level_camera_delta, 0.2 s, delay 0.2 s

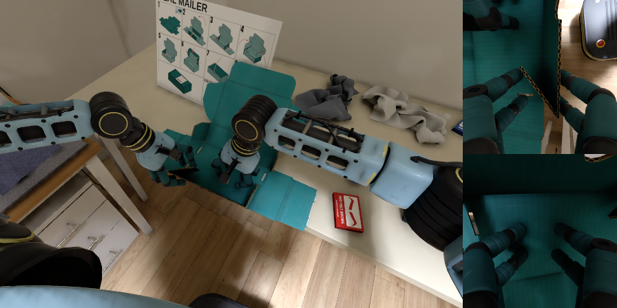R 4 502 323, -18 98 9, -87 -20 45, 30, tips 19 -23 131, 19 24 131, -19 23 131, -19 -23 131. L -126 481 320, 41 91 6, -45 26 -85, 34, tips 19 23 131, 19 -27 132, -19 -22 131, -19 23 131. Base. Head 20 52. Camera 1304, 0 79 62, 100 0 0

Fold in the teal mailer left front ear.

R500511500501500501508t500492503i500500500m500500500r500492502 L493464494500500500496t500500500i500504499m500500500r500500499 B500500500
